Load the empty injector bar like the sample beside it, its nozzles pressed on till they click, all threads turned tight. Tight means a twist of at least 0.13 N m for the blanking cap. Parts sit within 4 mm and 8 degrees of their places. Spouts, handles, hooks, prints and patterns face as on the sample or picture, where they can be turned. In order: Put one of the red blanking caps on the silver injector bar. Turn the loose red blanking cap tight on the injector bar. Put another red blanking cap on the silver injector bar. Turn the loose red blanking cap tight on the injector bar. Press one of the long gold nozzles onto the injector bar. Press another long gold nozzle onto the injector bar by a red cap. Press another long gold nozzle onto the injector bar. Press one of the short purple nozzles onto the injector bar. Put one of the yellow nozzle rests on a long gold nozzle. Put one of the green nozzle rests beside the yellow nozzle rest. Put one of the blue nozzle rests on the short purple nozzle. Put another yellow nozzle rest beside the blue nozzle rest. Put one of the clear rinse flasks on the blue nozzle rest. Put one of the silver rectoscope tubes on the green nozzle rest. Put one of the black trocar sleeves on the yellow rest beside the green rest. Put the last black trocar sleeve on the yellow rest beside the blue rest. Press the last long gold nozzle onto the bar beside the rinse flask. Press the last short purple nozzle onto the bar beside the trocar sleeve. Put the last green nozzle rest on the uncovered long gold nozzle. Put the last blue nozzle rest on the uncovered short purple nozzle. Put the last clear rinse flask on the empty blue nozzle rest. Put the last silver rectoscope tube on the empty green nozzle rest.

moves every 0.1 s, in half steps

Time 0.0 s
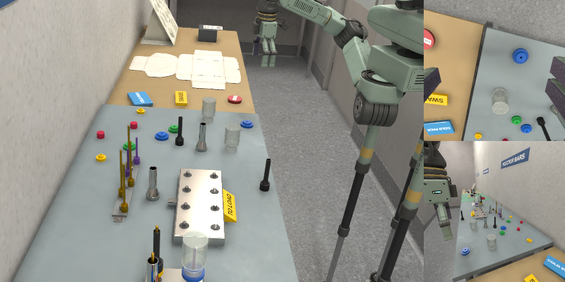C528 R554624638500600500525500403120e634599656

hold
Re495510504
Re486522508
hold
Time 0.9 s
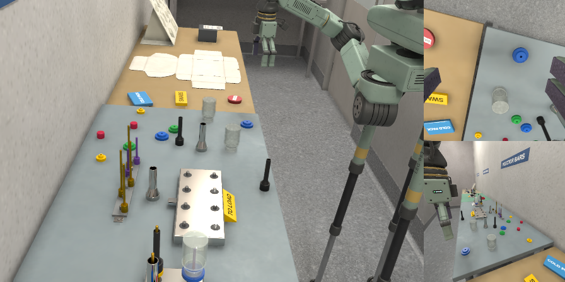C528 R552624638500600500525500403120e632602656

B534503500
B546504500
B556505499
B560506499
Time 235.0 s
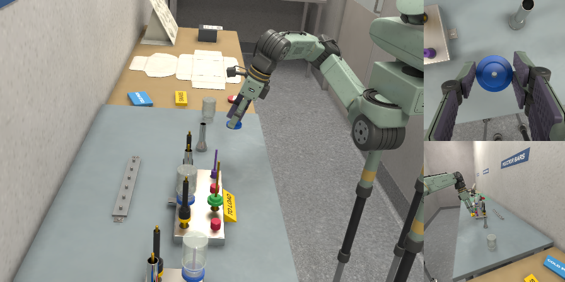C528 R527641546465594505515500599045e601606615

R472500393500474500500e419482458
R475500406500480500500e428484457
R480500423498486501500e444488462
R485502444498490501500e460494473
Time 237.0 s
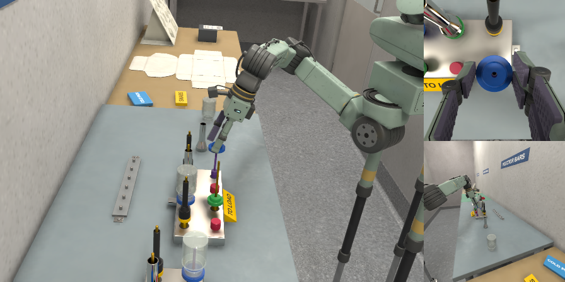C528 R515644517465594500500500600045e572605598

R500508500
hold
hold
hold
R500522500
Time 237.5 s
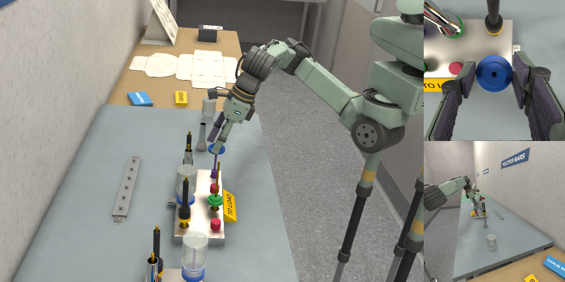C528 R515645517465594500500500600045e572606598

R497546500
R497560500e498522507
R500558500
R500550500
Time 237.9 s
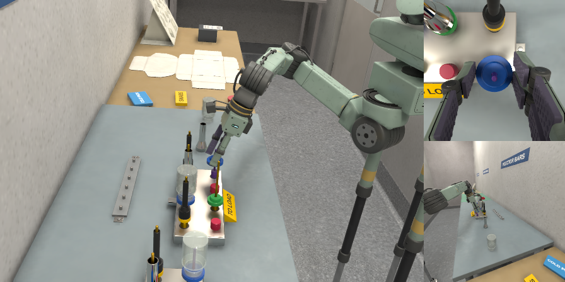C528 R514656517465594500500500600045e571611599

R498536501
R500518500
R500506500
hold
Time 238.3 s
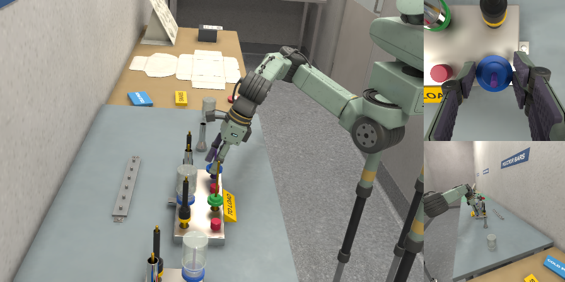C528 R514661517465594500499500600045e571613600

hold
R500500500500500500510
hold
hold
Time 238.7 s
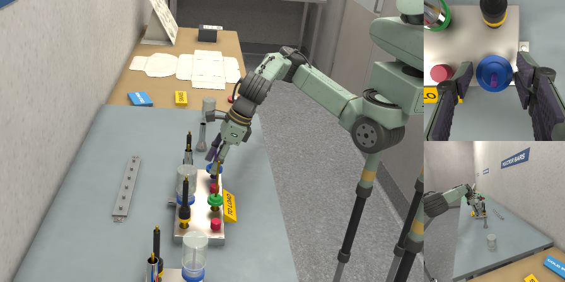C528 R514661517465594500499500600055e571613600

hold
hold
hold
R504476499
R507448502e509474498
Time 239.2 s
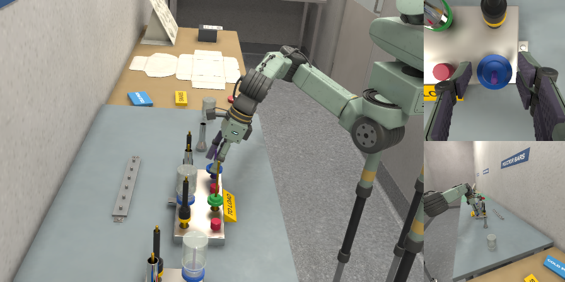C528 R515658517465594500499500600055e571613600

R504420512500506500500e515458496
R500408527500514500500e520454497
R498420554500518500500e533466510
R494440582500522500500e545480526
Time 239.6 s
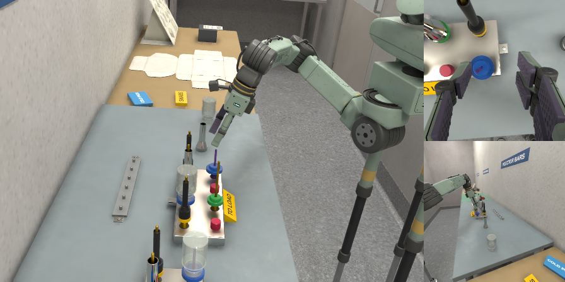C528 R515640525465594503510500600055e576604600

R492466603500526500500e553496538
R494486612502528499506e556506541
R494498612502528499500e554510539
R492500616500532500500e554508535
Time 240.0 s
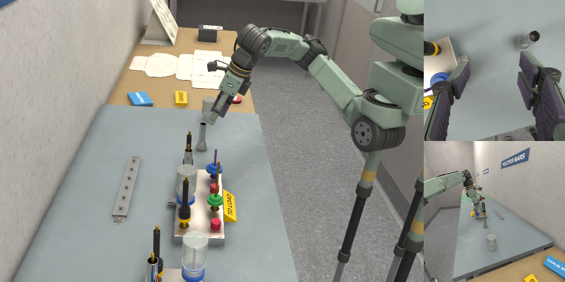C528 R514637549467594510530500595061e588605609

R492500613500532500500e553506530
R492502616503534500500e548504524
R494502615503534500500e543506520
R494500612500532500500e538506517
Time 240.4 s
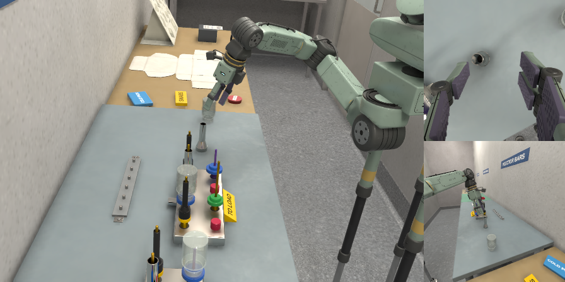C528 R512637574470594518552500585061e598606614

R495500614500532500500e534504515
R494500612502532499500e528502511
R492500613503530500500e524502509
R492500613501528502500e520502507
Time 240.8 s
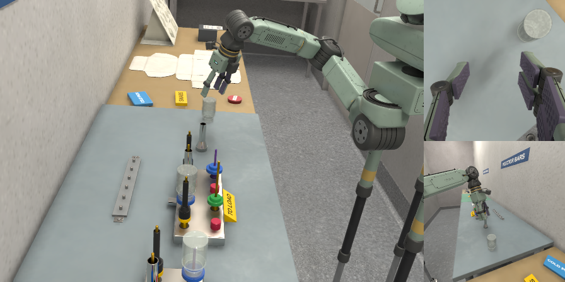C528 R511637598475594525570500571061e604607617

R494506612501526502500e518506507
R494514605500522500500e512510506
R495530586502518499500
R496542565503514500500
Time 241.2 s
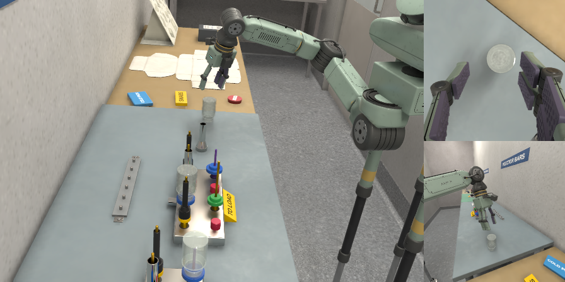C528 R510642619480594528580500559061e607610618

R498546537501510502500
R498538514501506502500
R498524501
hold
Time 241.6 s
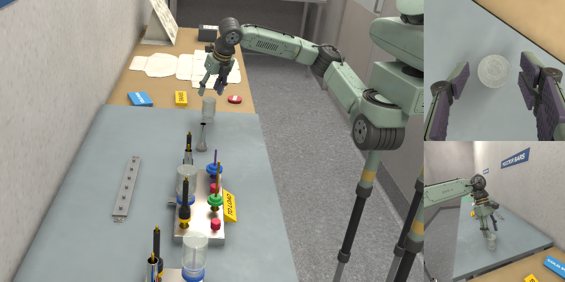C528 R510649622480594529583500556061e608614620

hold
hold
hold
R500522500
R501544502e508518507
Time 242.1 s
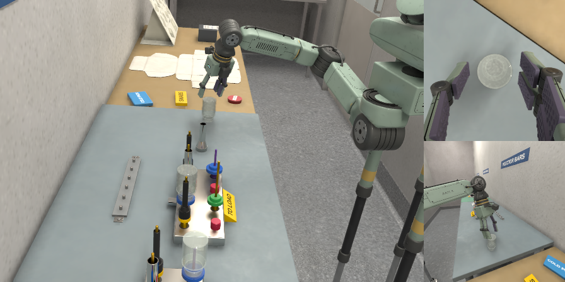C528 R510652622480594529583500556061e608615620

R500558503e508520507
R498556501
R500546500
R500532500
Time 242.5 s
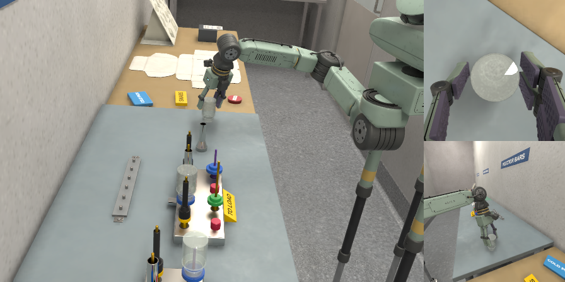C528 R509662622480594529583500556061e609620622

R500516500
hold
R502500499
hold
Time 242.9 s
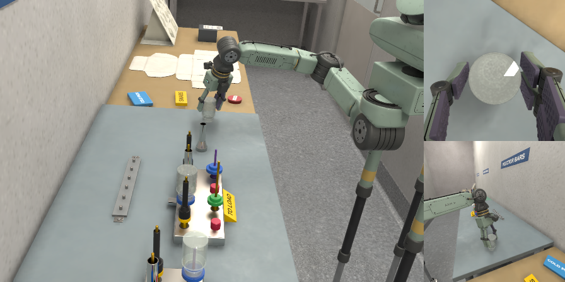C528 R510664622480594529583500556061e609621622

R500500500500500500485
hold
hold
hold
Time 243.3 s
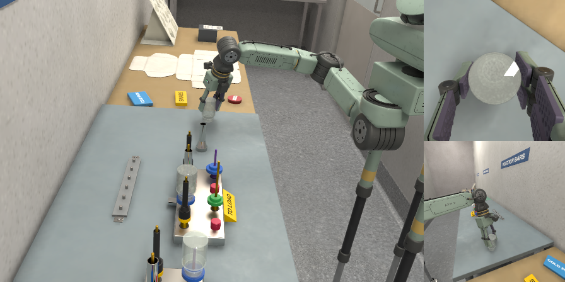C528 R510664622480594529583500556049e609621622

hold
hold
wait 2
R500474500500496500500
R500446497500494500500
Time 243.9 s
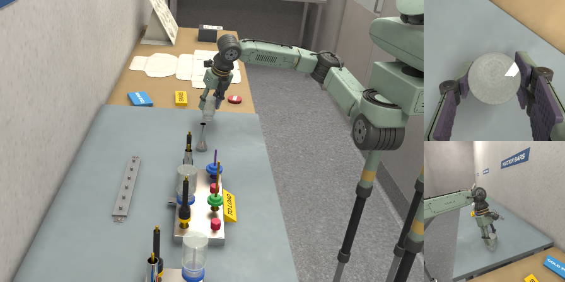C528 R509660622480594529582500558049e609621622

R502418489500490500500e498460491
R500406477500486500500e496452488
R500402457500480500500e494450485
R503408438500476500500
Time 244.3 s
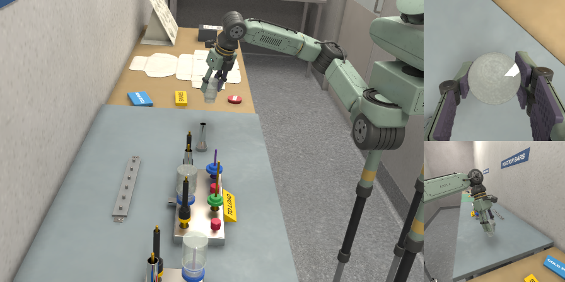C528 R510640615476594526574500567049e609611619

R504426422500474500500
R504442405500472500500e485472486
R505464396499472498500e482478486
R504476389499470498500e478484487
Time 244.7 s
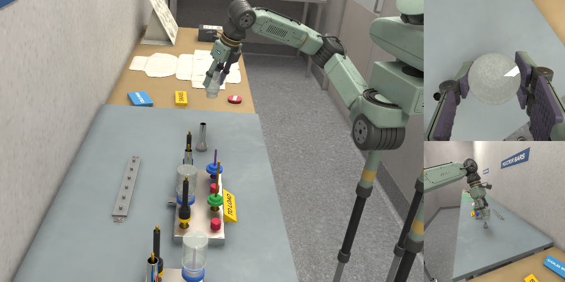C528 R511629595472594521559500581049e606605617

R504488385500468500500e474492489
R505494386500468500500e472494489
R505500386499468498500e466496485
R505500384499468498500e461494482
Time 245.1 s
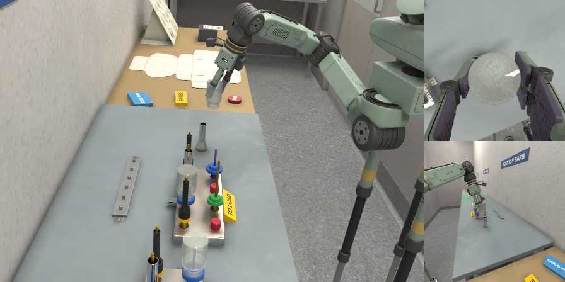C528 R512628570468594514538499592049e600603614

R505500386498470501500e457494480
R506500385498470501500e455494476
R505502386499472498500e451492472
R505502386499472498500e446490465
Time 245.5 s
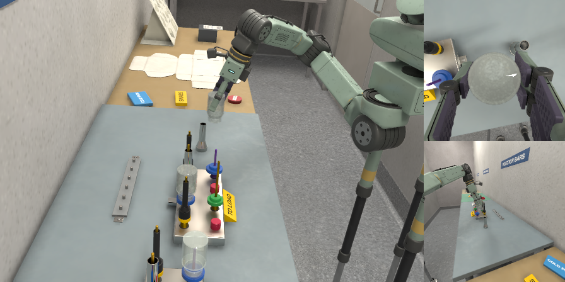C528 R513628546466594507518499598049e590602608

R505502386500474500500e446488461
R506504388498478501500e448488457
R506508401497482500500e453488458
R506510421499486498500
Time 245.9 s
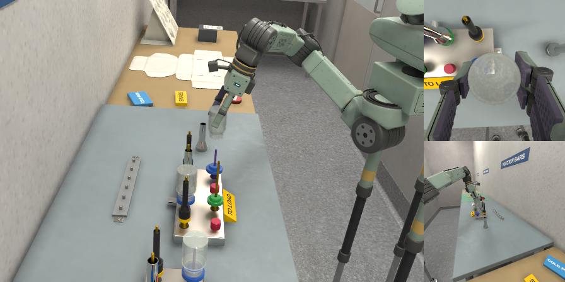C528 R514630523465594501502500600049e579599599

R504514442500490500500
R501518464
R500512483498498501500
hold
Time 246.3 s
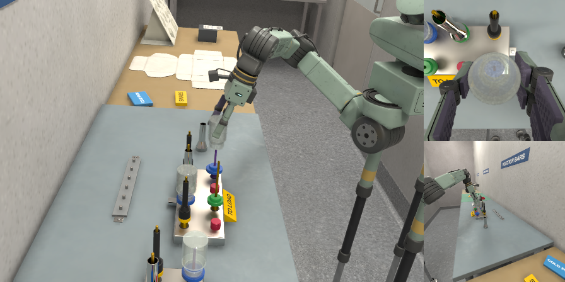C528 R514632517465594500499500600049e574599595

hold
hold
R500500500
R500514500
R500536500e500512507
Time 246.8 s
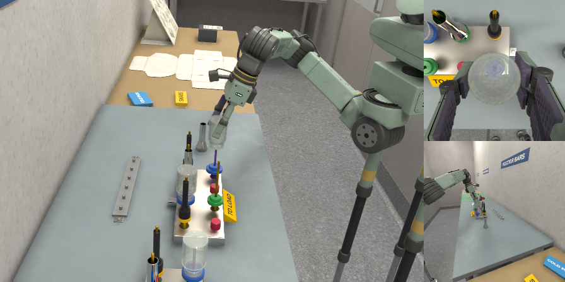C528 R514633517465594500499500600049e574599596

R500556500e500520513
R501566502e498528514
R501560502e497526512
R500546500e497520510
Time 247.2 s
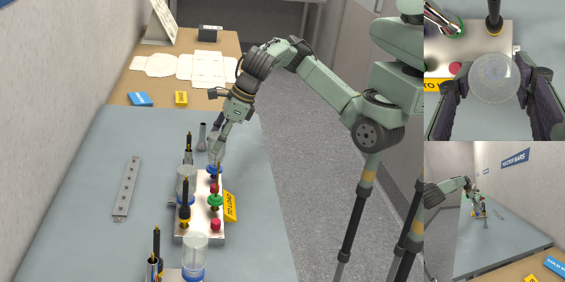C528 R514646517465594500499500600049e573604598

R500526500e499512506
R502512499e500506503
Re501500502
R500500500
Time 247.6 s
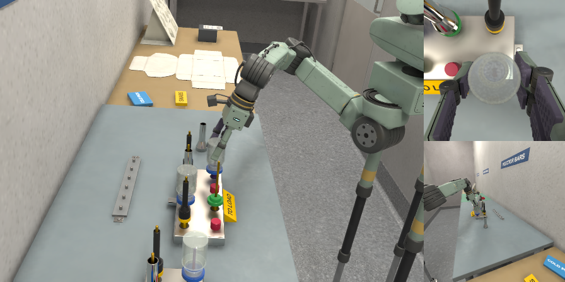C528 R514650517465594500499500600049e573606598

R500500500499500498500
hold
hold
hold
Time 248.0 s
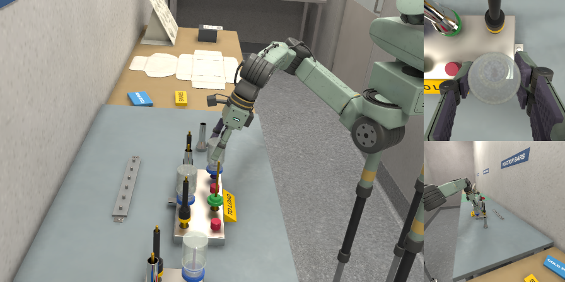C528 R514650517465594499499500600049e573606598

R500500500500500500510
hold
hold
hold
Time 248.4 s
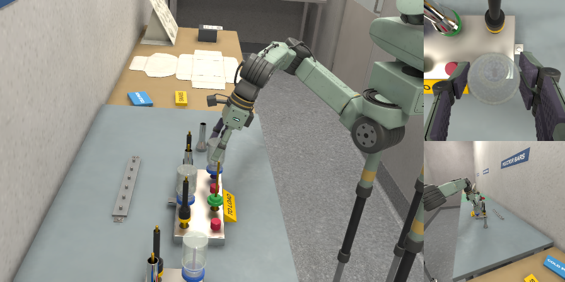C528 R514650517465594499499500600059e573606598

hold
hold
R500478500
R500452503
R498430514501504502500e513470498
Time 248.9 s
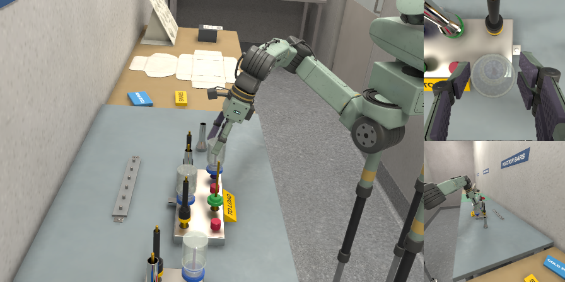C528 R514643517465594499499500600059e573604598

R494424532500510503500e524466502
R487434560500514503500e535476516
R482452583501518504476e540492527
R479474596501520504500e544502535
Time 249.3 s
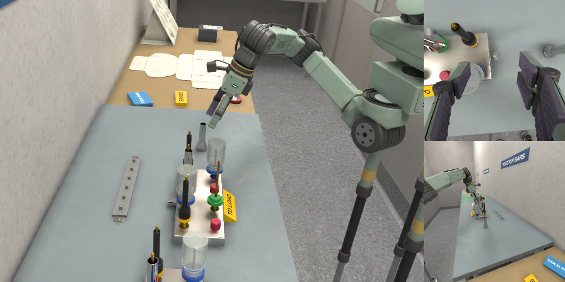C528 R512630531462593503510500599056e580600601

R478488601501522504500e546506535
R480500603501522504500e544514535
R478510604502524506500e542518533
R481526594502520506500e537520530
